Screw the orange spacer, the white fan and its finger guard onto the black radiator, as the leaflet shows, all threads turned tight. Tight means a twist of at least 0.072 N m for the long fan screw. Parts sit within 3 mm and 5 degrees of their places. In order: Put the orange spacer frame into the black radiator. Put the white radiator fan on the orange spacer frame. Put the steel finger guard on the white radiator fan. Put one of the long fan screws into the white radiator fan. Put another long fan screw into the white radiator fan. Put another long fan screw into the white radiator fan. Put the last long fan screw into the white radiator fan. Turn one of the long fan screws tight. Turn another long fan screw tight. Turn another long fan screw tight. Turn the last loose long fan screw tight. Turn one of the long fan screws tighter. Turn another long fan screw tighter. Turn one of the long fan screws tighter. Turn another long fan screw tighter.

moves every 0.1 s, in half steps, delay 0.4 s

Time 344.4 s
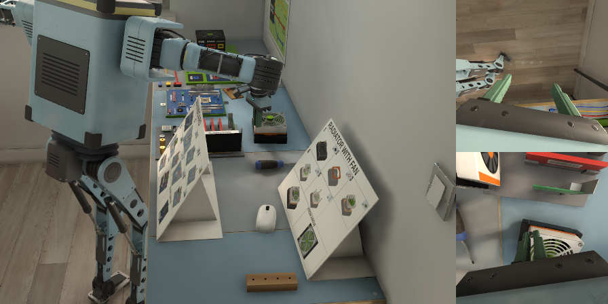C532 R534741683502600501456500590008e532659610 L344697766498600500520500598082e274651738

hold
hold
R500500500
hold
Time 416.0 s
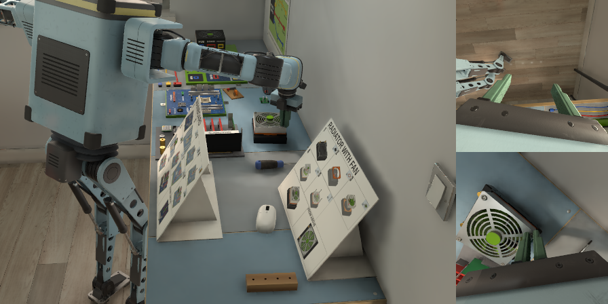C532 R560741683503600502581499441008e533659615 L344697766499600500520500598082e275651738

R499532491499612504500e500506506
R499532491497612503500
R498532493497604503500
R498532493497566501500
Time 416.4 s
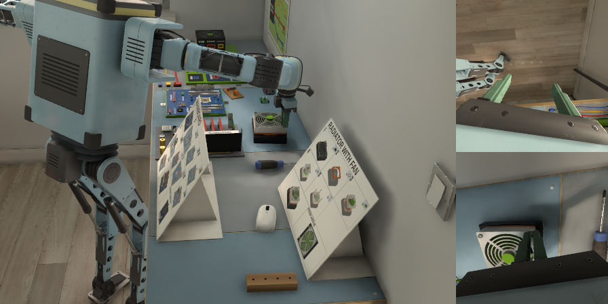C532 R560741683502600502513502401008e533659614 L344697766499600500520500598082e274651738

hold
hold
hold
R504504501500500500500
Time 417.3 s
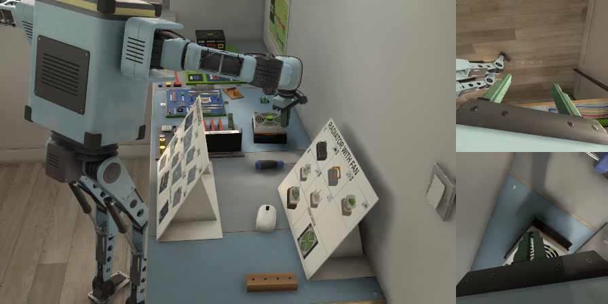C532 R560741683502600501437502422008e533659614 L344697766498600500520500598082e274651738

hold
hold
hold
R500500500500500500510
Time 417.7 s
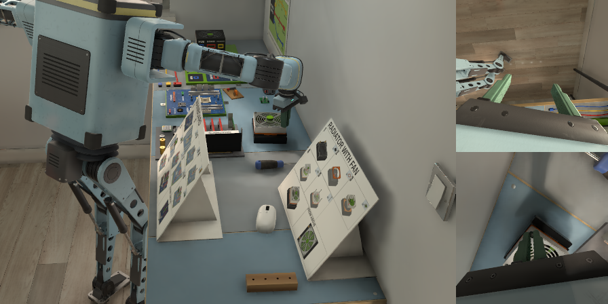C532 R560741683502600501437502422008e533659614 L344696766499600500520500598082e274651738

R500500500500500500506
hold
hold
hold
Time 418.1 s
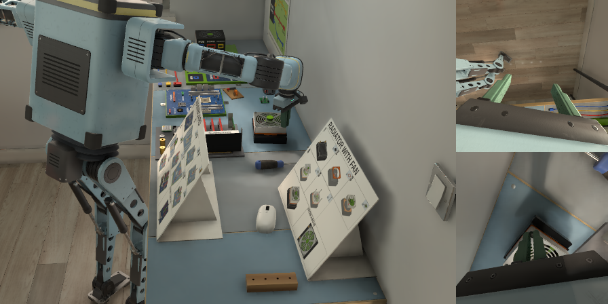C532 R560741683502600501437502422008e533659614 L344696766499600500520500598082e274651738

hold
hold
hold
R500504500497502501500
hold
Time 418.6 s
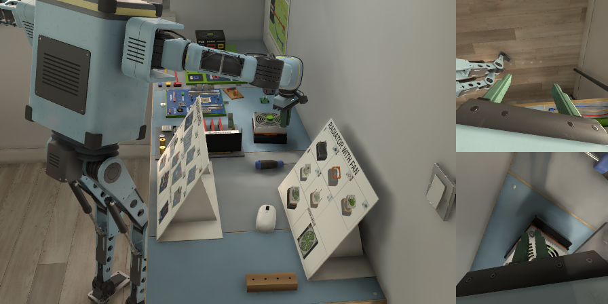C532 R560741683502600501437502422014e533659614 L344696766498600500520500598082e274651738

R498502499500500500500
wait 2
R499516496500546500486
R498528493500592500500
R498532495500610500500
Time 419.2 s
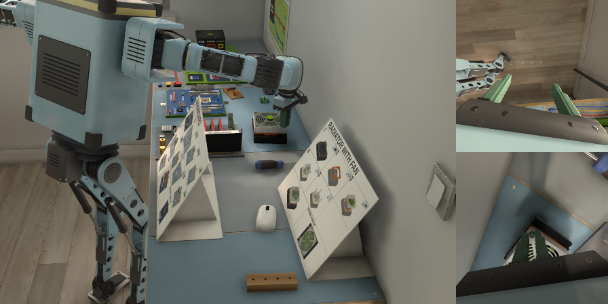C532 R560741683502600500437501423014e533659615 L344696766498600500520500598082e274651738

R495532496499612502500
R497532497499610502500
R498532499499610502500e500508506
R500532500500612500500e502506507
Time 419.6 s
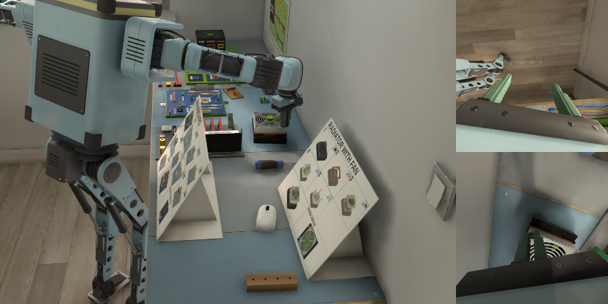C532 R560741683502600501415503448008e533660614 L344696766499600500520500598082e274651738

R502532501500604500500
R504532501500566500500
R506532500501526498500
hold
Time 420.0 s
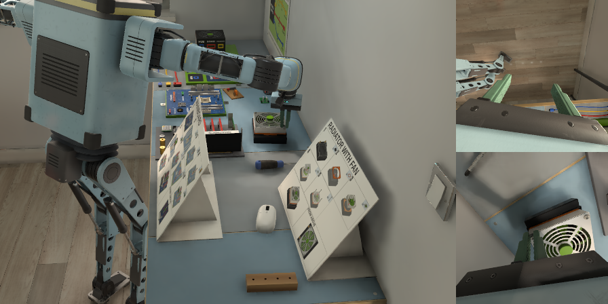C532 R559741682501600501404501527008e532660614 L344697766499600500520500598082e275651738

hold
R504520499498500499518
R503510499
R497506501
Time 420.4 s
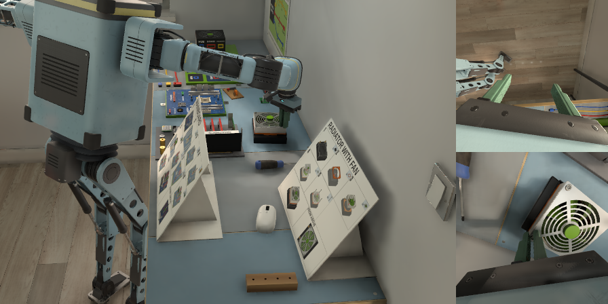C532 R559741682501600501429500570008e533661614 L344696766499600500520500598082e274652738

R491500507502492501500
R493494508500454500500
R499490504500412500500
R501488509500394500500
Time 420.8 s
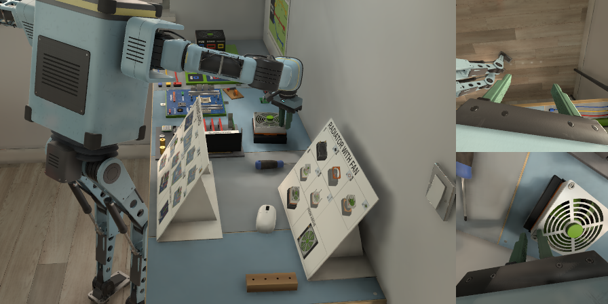C532 R560741681501600500429501570024e533660613 L344696766498600500520500598082e275652738

R502488520500392500500
R500492536500390500500e505496534
R499498546498390499500e506498544
R500500549498390499500e504504548
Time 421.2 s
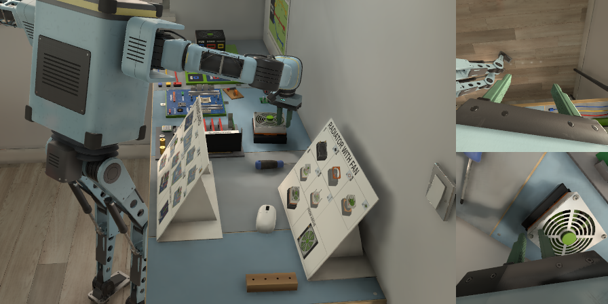C532 R558740683501600500409501542026e533660613 L344696767499600500520500598082e274652738

R500502549500390500500e501506547
R502500549500390500500e500504549
R502502549500390500500
R500504549499390502500
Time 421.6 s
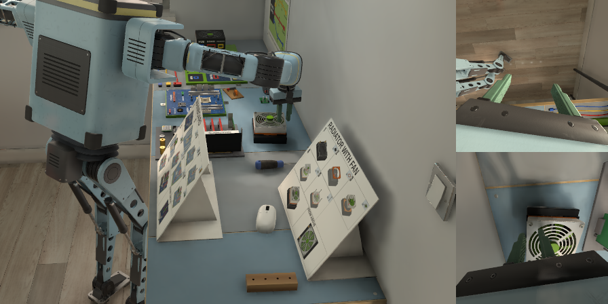C532 R559738688501600500404501471026e533660620 L344696766498600500520500598082e275652738

R501500547500390500500
R499508538500390500500
R501514526500390500500
R500516513500390500500
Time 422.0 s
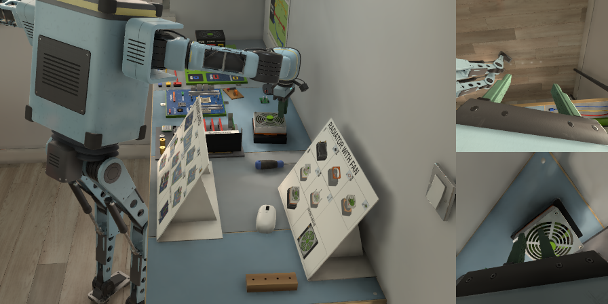C532 R559738700501600500466500406026e533661630 L344696766498600500520500598082e275651738

R499514504500398500500
R500508500500436500500
hold
hold
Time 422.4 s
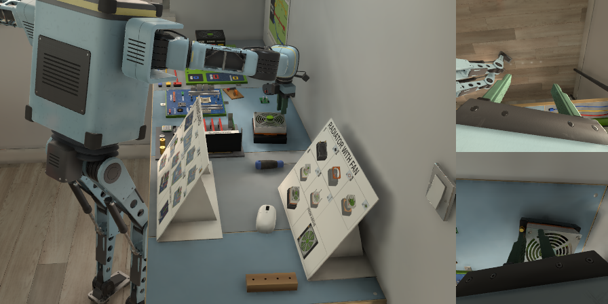C532 R559739709501600500547499412026e532663639 L344696766498600500520500598082e275651738

R500500500500500500500
hold
hold
hold
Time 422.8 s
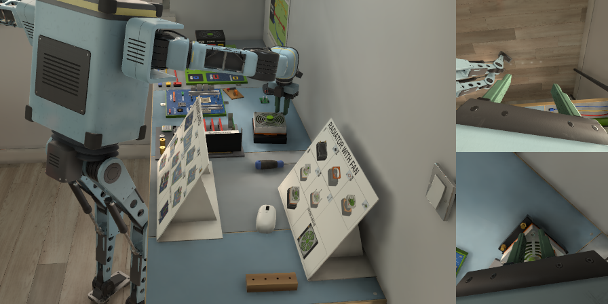C532 R559740709501600500583499445026e532664640 L344696766498600500520500598082e275651738

R502502501500500500474
R504504499
hold
R500506500
R499512497
R499518497
R498524495
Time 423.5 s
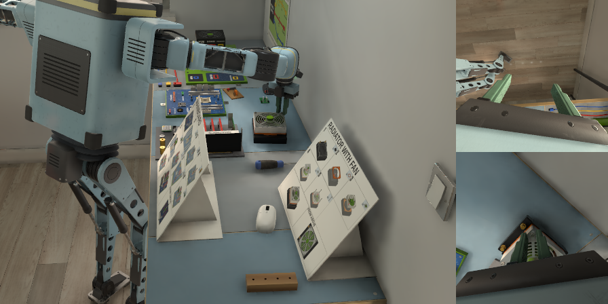C532 R559741709501600500583499445011e532664640 L344696766498600500520500598082e274651738

R498530495
hold
hold
hold
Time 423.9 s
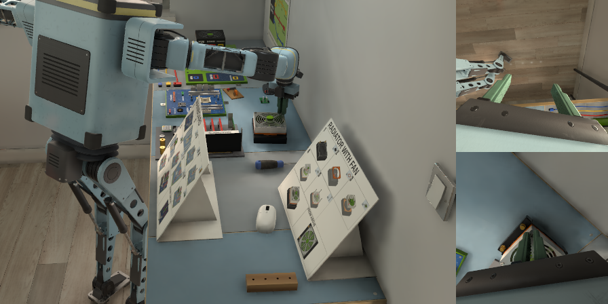C532 R559741709501600500583499445008e532664640 L344696766499600500520500598082e275651738

hold
R498530493497540501500e499504504
R498530493497582501500
R498530493497598501500
R500530494500598500500
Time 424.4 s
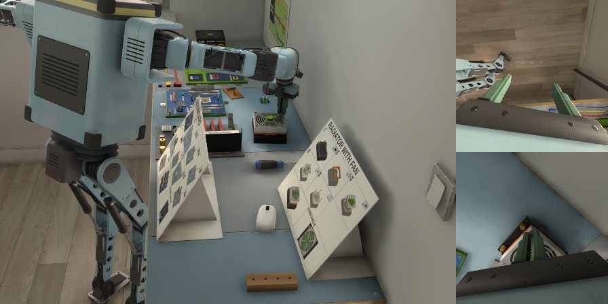C532 R559741709501600501583499445008e532664640 L344697766498600500520500598082e275651738

R500530494500598500500
R499530491498598499500
R499530491497598501500
R499530491499592502500
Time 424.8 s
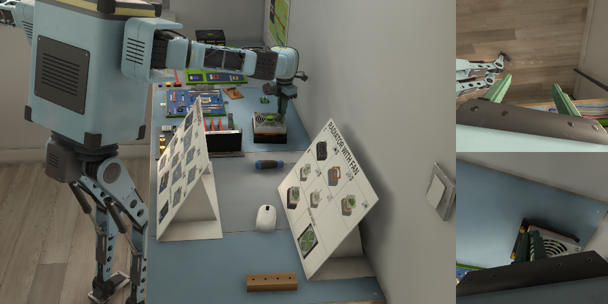C532 R559741709501600500549500413008e532664640 L344697766499600500520500598082e274651738

R499530491498560499500
hold
hold
hold
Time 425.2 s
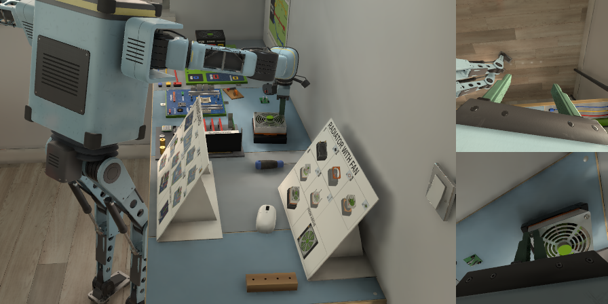C532 R559741710501600501479501402008e532664640 L344696766499600500520500598082e274651738

R502502501500500500500
hold
hold
hold
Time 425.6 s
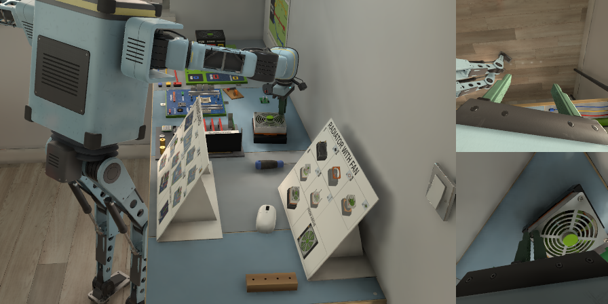C532 R560741710502600501454502411008e532664640 L344696766499600500520500598082e275651738

R500500500500500500500
hold
hold
hold
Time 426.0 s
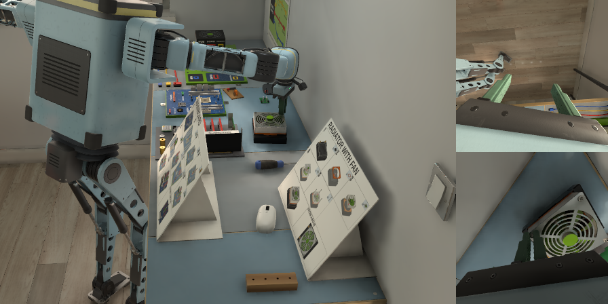C532 R560741710502600501454502411008e532664639 L344696766499600500520500598082e275652738

R500500500500500500510
R500500500500500500506
hold
hold
hold
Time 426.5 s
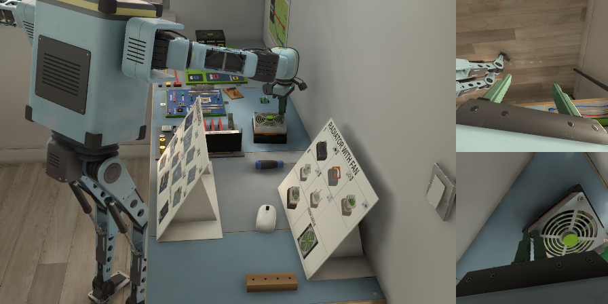C532 R560741710502600501454502411008e532664639 L344696766499600500520500598082e274651738

hold
R498518495497542501486
R496530492497582501500
R498530493497596501500
R496532494497598501500
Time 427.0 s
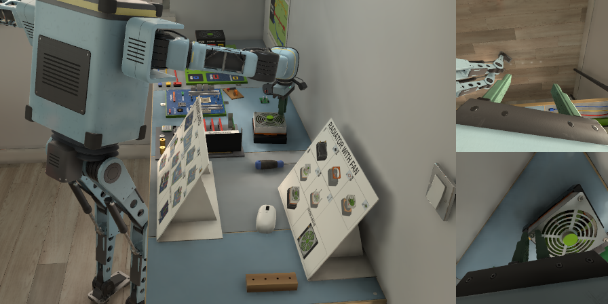C532 R560740710502600501454502411014e532664639 L344696766498600500520500598082e274651738

R496532494499598502500
R497532497499598502500
R496530499498598499500
R498530499500592500500
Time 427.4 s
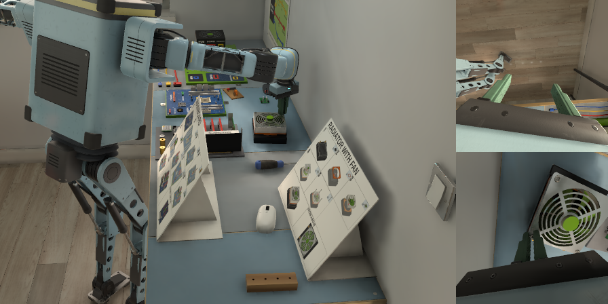C532 R560741709502600500413502450008e532665640 L344696766499600500520500598082e274651738

R500530500500558500500
hold
hold
hold
